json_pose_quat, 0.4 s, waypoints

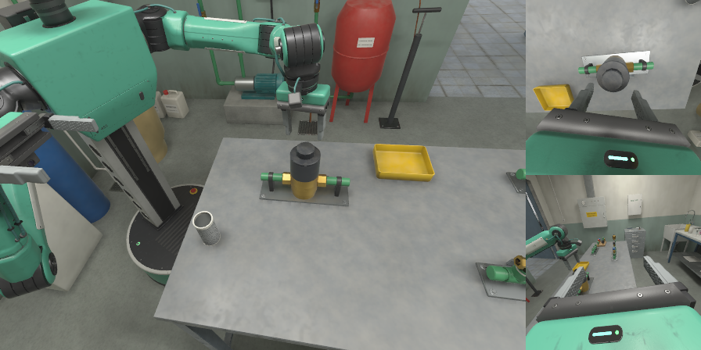R 511 -241 431, 86 50 -7, 50 -86 10, 110. L 686 169 236, 7 -1 -100, -98 -19 -7, 72. Base. Camera 937 -292 673, -44 50 -75, 81 58 -9
{"right": {"position": [0.511, -0.241, 0.431], "rotation": [0.143, -0.697, -0.225, -0.666], "gripper": 0.110}, "left": {"position": [0.686, 0.169, 0.236], "rotation": [0.019, -0.772, 0.635, -0.029], "gripper": 0.072}, "base": [0.000, 0.000, 0.000]}

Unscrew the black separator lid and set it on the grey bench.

{"right": {"rotation": [0.143, -0.696, -0.225, -0.667]}, "left": {"position": [0.694, 0.167, 0.236], "rotation": [0.004, -0.764, 0.645, 0.003]}}
